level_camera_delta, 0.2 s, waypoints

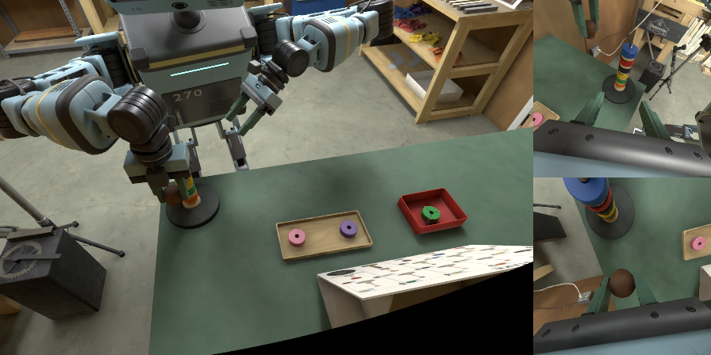R -217 486 386, 0 100 0, 99 0 14, 38. L -94 469 605, -68 61 -40, -51 1 86, 62. Camera 709, -2 75 66, 100 3 0

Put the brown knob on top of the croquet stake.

R497481515500481500490 L500500500500500500500
